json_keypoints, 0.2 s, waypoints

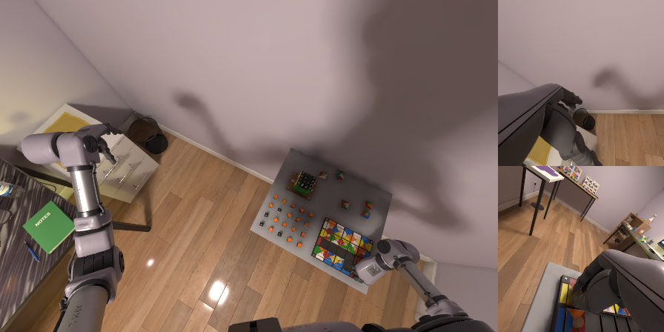R 23 -453 30, -3 0 -100, -57 82 1, 4, tips 15 35 124, 21 54 126, 5 55 125, -12 42 58, -28 40 52. L 593 424 338, 0 0 -100, -100 0 0, 96, tips 15 12 123, 26 -105 124, 5 -106 125, -16 -106 122, -40 -102 103. Base. Camera 215 -8 946, 36 -5 -93, -14 -99 0
{"right": {"points": [26.1, -452.9, 149.7, 29.8, -463.1, 29.6, 16.1, -443.4, 29.9], "thumb": [14.9, 35.3, 124.3], "index": [21.0, 54.0, 125.8], "middle": [5.0, 54.6, 125.2], "ring": [-11.7, 42.3, 57.8], "little": [-27.6, 39.7, 52.2]}, "left": {"points": [592.5, 424.4, 457.8, 534.5, 424.5, 337.8, 650.5, 424.5, 337.9], "thumb": [15.0, 12.0, 123.1], "index": [25.9, -105.4, 124.4], "middle": [5.0, -106.2, 125.3], "ring": [-16.1, -106.4, 121.7], "little": [-39.7, -102.0, 103.2]}, "base": [0.0, 0.0, 0.000]}

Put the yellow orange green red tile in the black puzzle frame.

{"right": {"points": [25.8, -452.6, 148.5, 28.4, -461.3, 28.4, 17.0, -444.9, 28.6], "thumb": [15.4, 40.0, 123.2], "index": [21.0, 50.6, 125.3], "middle": [5.0, 52.7, 124.5], "ring": [-11.7, 42.3, 57.2], "little": [-27.6, 39.7, 51.1]}, "left": {"points": [592.6, 424.5, 457.5, 534.6, 424.5, 337.5, 650.6, 424.5, 337.5]}}
